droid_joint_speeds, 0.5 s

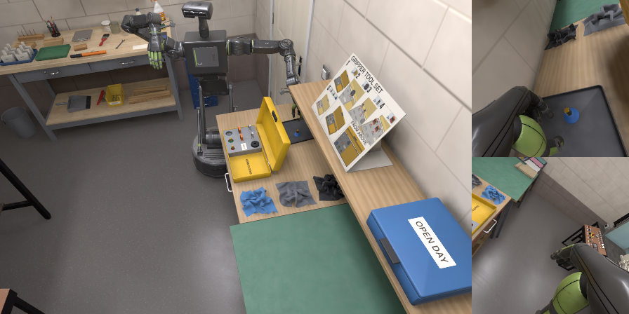R joints -17 134 60 103 -67 82 -131, 405 -211 505, 0 0 -100, 100 0 0, 96, tips 15 -12 123, 21 106 124, 4 106 125, -13 107 122, -28 104 102. L joints 98 86 -115 88 65 -42 56, 472 577 104, 8 -11 -99, -79 -61 0, 19, tips 15 -23 124, 16 -71 125, 6 -43 74, -10 -40 66, -21 -39 60. Torso joints 423. Base. Camera 2005 266 1397, -68 -4 -73, 0 100 -6

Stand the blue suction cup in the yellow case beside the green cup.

[0.00, 0.00, 0.00, 0.00, 0.00, 0.00, 0.00, 0.00, 0.000, 0.000, 0.000, 0.000, 0.000, 0.000, 0.000, 0.000, 0.000, 0.000, 0.000, 0.000, 0.000, 0.000, 0.000, -0.02, -0.38, -0.24, -0.44, 0.17, 0.21, 0.12, 0.80, 0.000, 0.000, 0.000, 0.000, 0.000, 0.000, 0.000, 0.000, 0.000, 0.000, 0.000, 0.000, 0.000, 0.000, 0.000, 0.000, 0.000, 0.000, 0.000]
